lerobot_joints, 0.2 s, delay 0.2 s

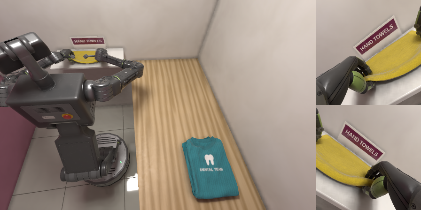R joints 68 38 -79 101 21 -61 72, 608 -110 180, 35 8 -93, 93 7 36, 23, tips 14 27 124, 21 65 124, 4 66 125, -12 65 121, -28 67 109. L joints 54 33 -60 103 15 -69 61, 604 114 182, 36 -6 -93, -93 3 -36, 23, tips 14 -26 125, 21 -65 125, 4 -65 125, -13 -65 122, -28 -66 110. Torso joints 461. Base. Camera -474 -392 1020, 55 -13 -82, -13 -99 7
{"right_j1.pos": 68.4, "right_j2.pos": 37.6, "right_j3.pos": -78.8, "right_j4.pos": 101.4, "right_j5.pos": 20.6, "right_j6.pos": -61.3, "right_j7.pos": 71.7, "right_grip.pos": 24, "right_thumb_x.pos": 14.0, "right_thumb_y.pos": 27.0, "right_thumb_z.pos": 124.3, "right_index_x.pos": 21.1, "right_index_y.pos": 64.6, "right_index_z.pos": 124.4, "right_middle_x.pos": 3.8, "right_middle_y.pos": 65.7, "right_middle_z.pos": 124.9, "right_ring_x.pos": -12.3, "right_ring_y.pos": 64.5, "right_ring_z.pos": 121.2, "right_little_x.pos": -28.2, "right_little_y.pos": 66.8, "right_little_z.pos": 109.3, "left_j1.pos": 54.3, "left_j2.pos": 33.4, "left_j3.pos": -60.1, "left_j4.pos": 102.9, "left_j5.pos": 14.9, "left_j6.pos": -68.5, "left_j7.pos": 61.0, "left_grip.pos": 24, "left_thumb_x.pos": 14.4, "left_thumb_y.pos": -26.5, "left_thumb_z.pos": 124.6, "left_index_x.pos": 20.8, "left_index_y.pos": -64.6, "left_index_z.pos": 124.7, "left_middle_x.pos": 4.3, "left_middle_y.pos": -65.0, "left_middle_z.pos": 124.7, "left_ring_x.pos": -12.5, "left_ring_y.pos": -65.3, "left_ring_z.pos": 121.6, "left_little_x.pos": -27.7, "left_little_y.pos": -65.8, "left_little_z.pos": 109.6, "t1.pos": 461.4, "forward.pos": 0.0, "left.pos": 0.0, "turn_left.pos": 0.0}

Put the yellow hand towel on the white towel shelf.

{"right_j1.pos": 68.3, "right_j2.pos": 38.0, "right_j3.pos": -78.7, "right_j4.pos": 102.7, "right_j5.pos": 20.6, "right_j6.pos": -62.2, "right_j7.pos": 71.9, "right_grip.pos": 36, "right_thumb_x.pos": 14.5, "right_thumb_y.pos": 21.0, "right_thumb_z.pos": 124.3, "right_index_x.pos": 21.2, "right_index_y.pos": 72.9, "right_index_z.pos": 124.8, "right_middle_x.pos": 3.9, "right_middle_y.pos": 72.5, "right_middle_z.pos": 124.9, "right_ring_x.pos": -12.3, "right_ring_y.pos": 73.2, "right_ring_z.pos": 121.2, "right_little_x.pos": -27.3, "right_little_y.pos": 75.3, "right_little_z.pos": 109.4, "left_j1.pos": 54.1, "left_j2.pos": 33.7, "left_j3.pos": -59.9, "left_j4.pos": 104.2, "left_j5.pos": 14.9, "left_j6.pos": -69.4, "left_j7.pos": 61.2, "left_grip.pos": 36, "left_thumb_x.pos": 15.0, "left_thumb_y.pos": -20.4, "left_thumb_z.pos": 124.5, "left_index_x.pos": 21.0, "left_index_y.pos": -72.8, "left_index_z.pos": 125.2, "left_middle_x.pos": 4.1, "left_middle_y.pos": -73.1, "left_middle_z.pos": 125.1, "left_ring_x.pos": -12.5, "left_ring_y.pos": -73.2, "left_ring_z.pos": 121.5, "left_little_x.pos": -27.4, "left_little_y.pos": -75.2, "left_little_z.pos": 109.6, "t1.pos": 461.4, "forward.pos": 0.0, "left.pos": 0.0, "turn_left.pos": 0.0}
